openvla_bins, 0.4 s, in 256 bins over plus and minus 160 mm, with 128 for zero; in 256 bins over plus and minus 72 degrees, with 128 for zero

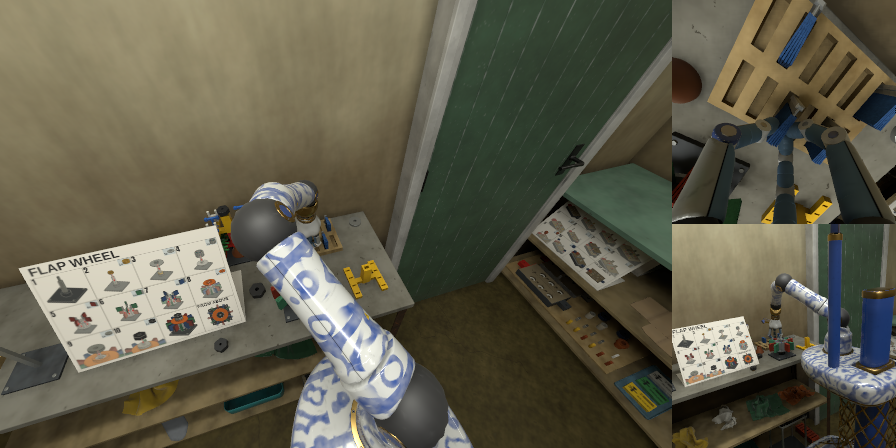R -98 65 904, -5 59 81, 93 -27 25, 6, tips 0 -15 145, 6 7 143, -7 7 143. Base. Camera 748, 0 -70 -72

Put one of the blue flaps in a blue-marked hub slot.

127 103 86 127 132 134 0 128 125 131 136 129 135 121 129 134 128 128 128
